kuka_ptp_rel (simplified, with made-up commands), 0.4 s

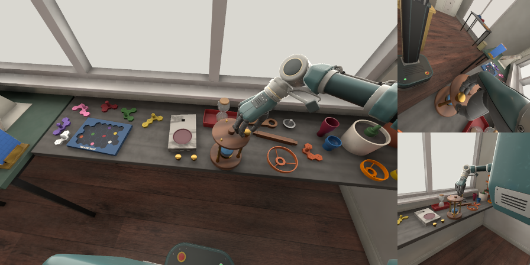R joints 93 42 -102 87 130 -72 -86, 504 -91 200, 1 1 -100, -51 86 0, 30, tips 15 24 124, 24 69 125, 7 69 125, -10 41 66, -21 39 59. Torso joints 707. Base. Camera 127 9 660, 59 11 -80, 18 -98 0

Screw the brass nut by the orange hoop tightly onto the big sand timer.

PTP_REL {A1 -0.06, A2 -12.02, A3 -0.66, A4 -10.41, A5 -3.68, A6 -22.76, A7 -32.61}
GRIP(29.8)
